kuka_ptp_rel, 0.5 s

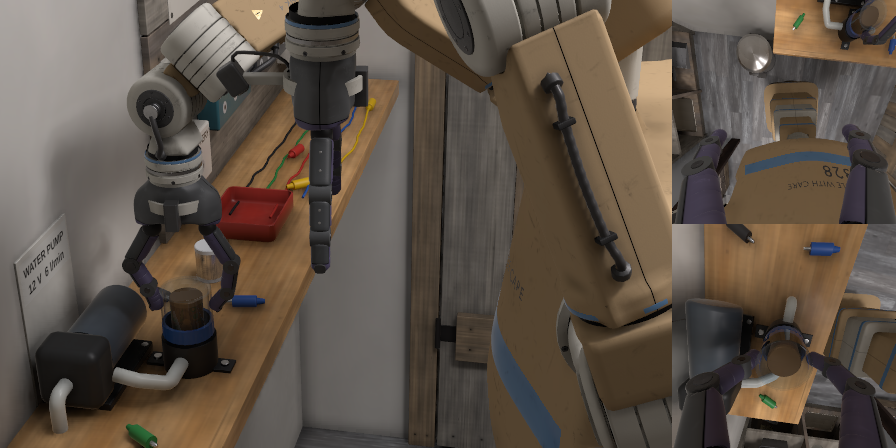R joints 131 1 -131 80 -57 44 -13, 451 -136 86, 0 0 -100, -100 -2 0, 50, tips 0 -33 146, 0 33 146. L joints 163 -2 -108 87 -76 71 -94, 278 59 285, 0 0 -100, 0 -100 0, 126, tips 0 75 146, 0 -74 147. Torso joints 412. Base. Camera 210 928 707, 6 -89 -44, -100 -6 -1

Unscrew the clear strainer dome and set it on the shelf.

R: PTP_REL {A1 -0.20, A2 0.01, A3 0.76, A4 -0.54, A5 -1.36, A6 -0.11, A7 -62.06}
R: GRIP(35.2)
L: PTP_REL {A1 -0.06, A2 0.06, A3 0.11, A4 0.09, A5 -0.02, A6 -0.09, A7 0.10}
